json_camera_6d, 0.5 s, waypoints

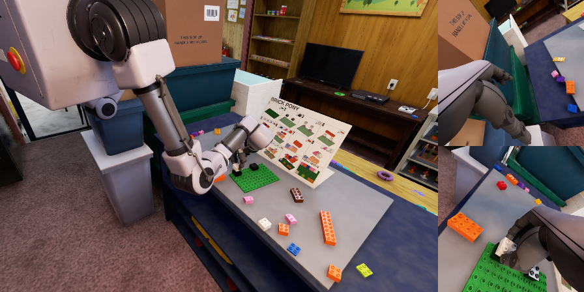R 82 83 945, -5 84 54, -46 -50 74, 25, tips 16 25 124, 22 65 126, 5 65 125, -12 42 56, -28 41 51. L -347 -343 1047, -5 84 53, -56 42 -72, 96, tips 15 12 123, 26 -105 124, 5 -106 125, -16 -106 122, -40 -102 103. Base. Camera 642, 5 -84 -53
{"right": {"position": [0.082, 0.083, 0.945], "rotation": [-0.888, 0.206, -0.412, -0.457, -0.499, 0.736], "gripper": 0.025, "thumb": [0.016, 0.025, 0.124], "index": [0.022, 0.065, 0.126], "middle": [0.005, 0.065, 0.125], "ring": [-0.012, 0.042, 0.056], "little": [-0.028, 0.041, 0.051]}, "left": {"position": [-0.347, -0.343, 1.047], "rotation": [0.829, 0.336, -0.447, -0.556, 0.419, -0.718], "gripper": 0.096, "thumb": [0.015, 0.012, 0.123], "index": [0.026, -0.105, 0.124], "middle": [0.005, -0.106, 0.125], "ring": [-0.016, -0.106, 0.122], "little": [-0.040, -0.102, 0.103]}, "base": [0.000, 0.000, 0.000]}

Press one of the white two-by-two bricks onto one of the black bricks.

{"right": {"position": [0.082, 0.087, 0.950], "rotation": [-0.866, 0.214, -0.451, -0.495, -0.480, 0.724], "gripper": 0.011, "thumb": [0.020, 0.060, 0.110], "index": [0.020, 0.045, 0.119], "middle": [0.005, 0.049, 0.118], "ring": [-0.012, 0.043, 0.056], "little": [-0.028, 0.041, 0.051]}, "left": {"position": [-0.347, -0.343, 1.047], "rotation": [0.829, 0.337, -0.446, -0.556, 0.420, -0.717], "gripper": 0.096, "thumb": [0.015, 0.012, 0.123], "index": [0.026, -0.105, 0.124], "middle": [0.005, -0.106, 0.125], "ring": [-0.016, -0.106, 0.122], "little": [-0.040, -0.102, 0.103]}, "base": [0.000, 0.000, 0.000]}
